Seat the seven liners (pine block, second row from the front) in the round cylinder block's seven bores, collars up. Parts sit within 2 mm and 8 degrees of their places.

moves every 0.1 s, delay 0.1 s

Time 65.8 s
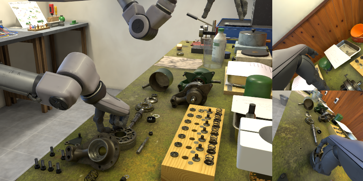C520 R484591419494600501584504554002t515536609i522563609m505545563r488543556l472540551e391529407 L573517481500600500407500537096t515512623i526395624m505394625r484394622l460398603e509532519

Rt500499500i500501500
Rt500499500
Rt500498500i500502500
Ri500502500
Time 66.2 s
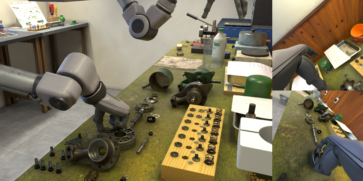C520 R484592419494600501584504554004t515535608i522564609m505545563r488543556l472540551e391529407 L573517481500600500407500537096t515512623i526395624m505394625r484394622l460398603e509532519

Rt500499500i500501500
R500496500t500497500i500504500
R502491500t500490501i501507500m500499504r500498504l500498503
R508484501500497500500t500487500i501509500m500499507r500499505l500499504
R517478503500493499500i500506500m500498507r500499505l500499504
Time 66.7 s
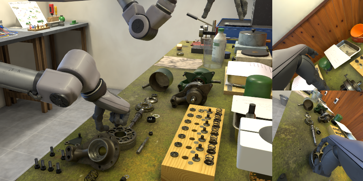C520 R485589419494600501584505554013t515529609i523569609m505544565r488542558l472539552e391528406 L573517481500600500407500537096t515512623i526395624m505394625r484394622l460398603e509532519

R529477504500492499500i500502500m500500506r500499505l500499505
R538480506500492499500i500499500m500500504r500499505
R544486508500491499500m500501503r500499504l500499504
R547490508500491499500
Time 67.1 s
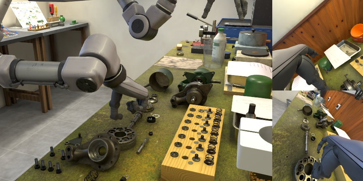C520 R499580421496600500577503564022t515521608i523572609m505543573r489541564l473538558e403535407 L573517481500600500407500537096t515512623i526395624m505394625r484394622l460398603e509532518

R547494508500492499500
R547497507500492499500
R547500508500492498500
R549502509500491498500
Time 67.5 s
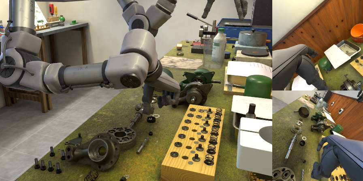C520 R519578424497600500568502573022t515521608i523572609m505544574r489541566l473538560e429546417 L573517481500600500407500537096t515512623i526395624m505394625r484394622l460398603e509532518

R547506509500491499500
R546508509500492499500
R538510508499493499500
R528511507499493498500
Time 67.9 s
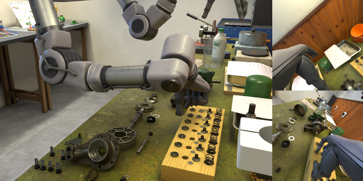C520 R540581428498600501558500582022t515521608i523572609m505544574r489541566l473538560e452546425 L573517481500600500407500537096t515512623i526395624m505394625r484394622l460398603e509532518

R518509505500495498500
R508506502500498499500
R504503501
R502502501
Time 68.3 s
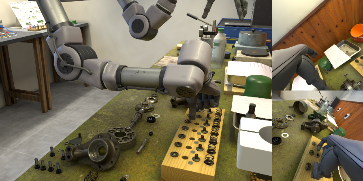C520 R546584430500600500553500585022t515521608i523572609m505544574r489541566l473538560e462544428 L573517481500600500407500537096t515512623i526395624m505394625r484394622l460398603e509532518

hold
R499500500500499500500
R499500500
R500500499500500500500
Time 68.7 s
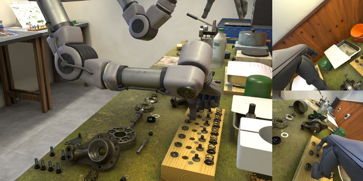C520 R547584430500600500552500586022t515521608i523572609m505544574r489541566l473538560e462543428 L573517481500600500407500537096t515512623i526395624m505394625r484394622l460398603e509532519

hold
R500500500
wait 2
R503504501
R506508503
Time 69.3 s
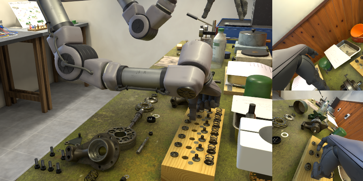C520 R547584430500600500552500585022t515521608i523572609m505544574r489541566l473538560e462543428 L573517481500600500407500537096t515512623i526395624m505394625r484394622l460398603e509532519

R505507502
R503504500
R501502500
hold
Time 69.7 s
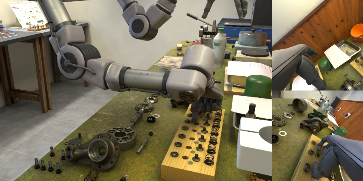C520 R549587431500600500552500585022t515521608i523572609m505544574r489541566l473538560e464543429 L573517481500600500407500537096t515512623i526395624m505394625r484394622l460398603e509532519

hold
Rt500501501i500499501
Rt500505500i499496500
hold
Ri499495500
Ri499496500
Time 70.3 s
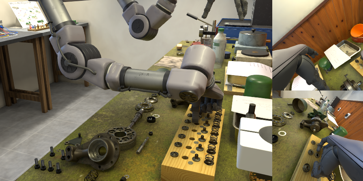C520 R549587431500600500552500585017t515524608i523569609m505544574r489541566l473538560e464543429 L573517481500600500407500537096t515512623i526395624m505394625r484394622l460398603e509532519

Ri499496501
Rt500501500i499496500
Rt500503500i499496500
Rt500504500i499495500
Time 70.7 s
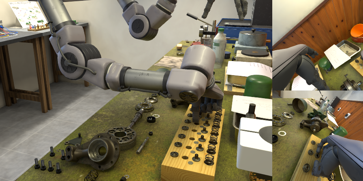C520 R549587431500600500552500585013t515526608i522564609m505544574r489541566l473538560e464543429 L573517481500600500407500537096t515512623i526395624m505394625r484394622l460398603e509532519

Ri500501500
Rt500503500
Rt500503500
Rt500503501
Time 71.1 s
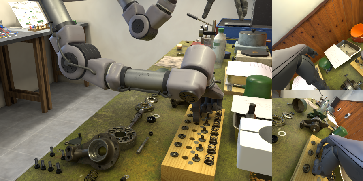C520 R549587431500600500552500585008t515530608i522563609m505544574r489541566l473538560e464543429 L573517481500600500407500537096t515512623i526395624m505394625r484394622l460398603e509532519

Rt500503501
Rt500503501
hold
Rt500502500
hold
Rt500502500
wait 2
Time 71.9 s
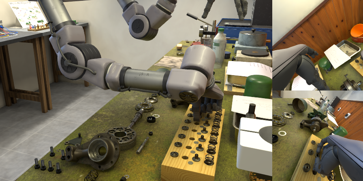C520 R549587431500600500552500585003t516536608i522564609m505544574r489541566l473538560e464543429 L573517481500600500407500537096t515512623i526395624m505394625r484394622l460398603e509532519

Rt500502501
Rt501501499i500496499l500500499
Rm500500498r500500498l500500498
Rt500501499m500500497r500500497l500500497
Rt500502499
Rm500500498r500500498
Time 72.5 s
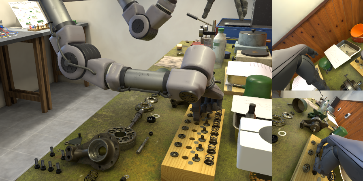C520 R549587431500600500552500585003t516535608i522563609m505544572r489541564l473538558e464543429 L573517481500600500407500537096t515512623i526395624m505394625r484394622l460398603e509532519

hold
Rm500500499
hold
R500498500
R501495501
R501490501i500496499
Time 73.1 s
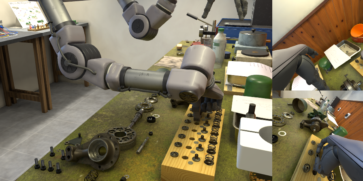C520 R549587431500600500552500585003t515536607i522563609m505544570r489541562l473538557e464543429 L573517481500600500407500537096t515512623i526395624m505394625r484394622l460398603e509532519

R499486500500501500500t501504499m500500499r500500499l500501499
R490485496499506502500i500495498
R479486492497511505500t501506498m500500498r500501498l500501498
R467490486496513506500t501507497i500494497
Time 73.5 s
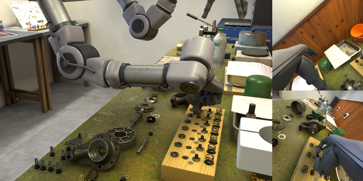C520 R547582430499600499555501583003t516535608i522563609m505544569r489541561l473539556e462543429 L573517481500600500407500537096t515512623i526395624m505394625r484394622l460398603e509532519

R457492482497514506500i499493497m500500498
R452495479497515505500t501508496i499492496r500500499l500500499
R453498479496515505500t501509496m500500498r500500499l500500499
R454501479497514506500i499491495r500500498
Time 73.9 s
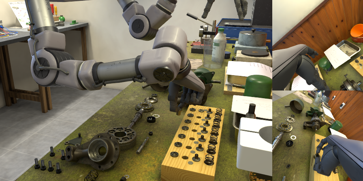C520 R530578423490599495571511569002t515536608i522562609m505544567r488541560l473539554e445546422 L573517481500600500407500537096t515512623i526395624m505394625r484394622l460398603e510532519

R453503478497514507500t502510495i499490495m500501498l500500499
R454506478497514506500
R456509478496515506500t502511494i499489494r500501499l500501498
R469513482497513505500
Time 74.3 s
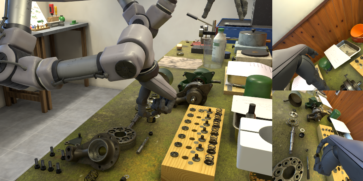C520 R506579412479597493584522549003t515536608i522562609m505545565r488541558l473539553e418540409 L573517481500600500407500537096t515512623i526395624m505394625r484394622l460398603e510532519

R483515486497511505500t503513493i499488493m500500499r500501499
R494514492498508504500
R501509497499505502500
R502505499
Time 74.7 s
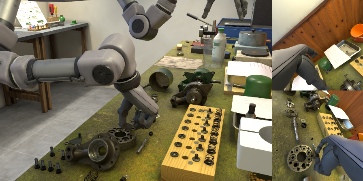C520 R499585407472596493589529536003t515536608i522562609m505545564r488543557l472540552e414538407 L573517481500600500407500537096t515512623i526395624m505394625r484394622l460398603e509532519

R501502499m500500499r500500499l500500499
hold
hold
hold
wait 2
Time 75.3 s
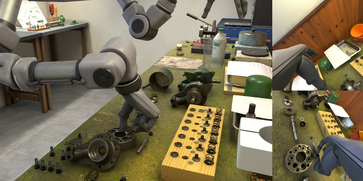C520 R500586407471596493589529534003t515536608i522562609m505545563r488543556l472540551e415539408 L573517481500600500407500537096t515512623i526395624m505394625r484394622l460398603e509532519

R487500505
R473501510
R466502511
R468502511
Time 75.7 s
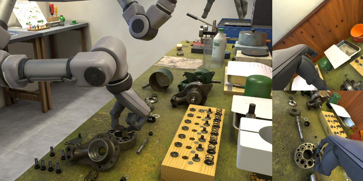C520 R492586410471596493589529534003t515536608i522562609m505545563r488543556l472540551e409536407 L573517481500600500407500537096t515512623i526395624m505394625r484394622l460398603e509532519

R477503508
R487504504
R496506502
R499508501
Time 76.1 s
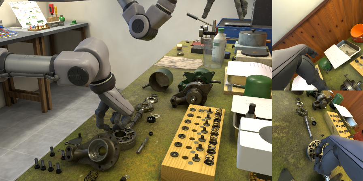C520 R484588412472596493589529534003t515536608i522562609m505545563r488543556l472540551e398530404 L573517481500600500407500537096t515512623i526395624m505394625r484394622l460398603e509532519

R501507501
R501504500
R502502500500500499500
R501502500501500498500
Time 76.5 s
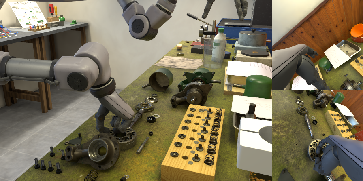C520 R484590413472596493589529534003t515536608i522562609m505545563r488543556l472540551e398532406 L573517481500600500407500537096t515512623i526395624m505394625r484394622l460398603e509532519

R500502500502500494500
R499501500503500491500
R497502500504500489500
R496502499505500488500
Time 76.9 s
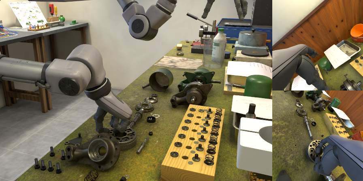C520 R484590413481598497592519535003t515535608i522562609m505545563r488543556l472540551e395528404 L573517481500600500407500537096t515512623i526395624m505394625r484394622l460398603e509532519

R496502499504500489500
R497503499503501492500
hold
R499504500500500500500
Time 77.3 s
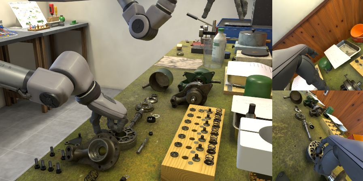C520 R484590412495600502594504535003t515536607i522563609m505545563r488543556l472540551e388522402 L573517481500600500407500537096t515512623i526395624m505394625r484394622l460398603e509532519

hold
hold
R500500500
R501497500500500501500
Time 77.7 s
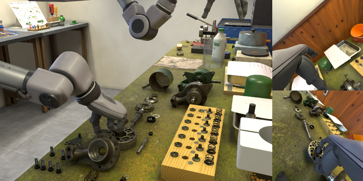C520 R484590412494600502593504535003t515536607i522563609m505545563r488543556l472540551e388522402 L573517481500600500407500537096t515512623i526395624m505394625r484394622l460398603e509532519

R501492500499500502500
R503488500498500504500
R514486496497500507500
R527486492496500510500
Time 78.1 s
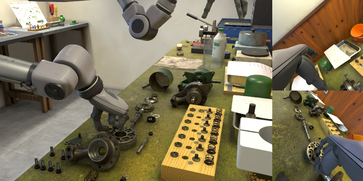C520 R485587412490599500593510535003t515536608i522562609m505545563r488543556l472540551e390521400 L573517481500600500407500537096t515512623i526395624m505394625r484394622l460398603e509532519

R535493489496500512500
R536500489496500512500
R526503493497500508500
R512504497498500504500
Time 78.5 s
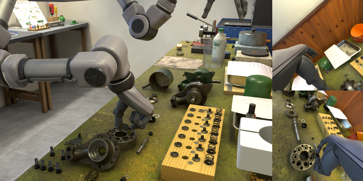C520 R499584408474596495590526534003t515536608i522562609m505545563r488543556l472540551e409536406 L574517481500600500407500537096t515512623i526395624m505394625r484394622l460398603e509532518

R503504499
R501502500
R500501499499500500500
hold
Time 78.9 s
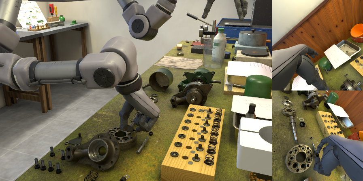C520 R500586407472596494590529534003t515536608i522562609m505545563r488543556l472540551e415539408 L573517481500600500407500537096t515512623i526395624m505394625r484394622l460398603e509532518

hold
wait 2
R487500505498499499500
R473500510495498499500
R466502512494498499500
